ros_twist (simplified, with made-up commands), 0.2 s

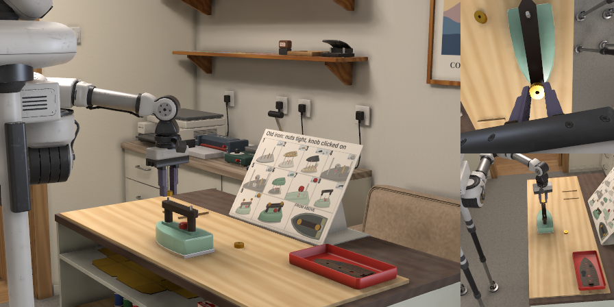R 628 118 153, 0 -1 -100, -99 -11 0, 23. Base. Camera -355 -1483 580, 59 79 -17, 80 -60 0

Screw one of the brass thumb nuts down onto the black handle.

twist: {linear: {x: -0.001, y: 0.000, z: -0.023}, angular: {x: 0.00, y: 0.00, z: 0.00}}
gripper: {position: 0.015}
cmd_vel: {linear: {x: 0.000, y: 0.000}, angular: {z: 0.00}}
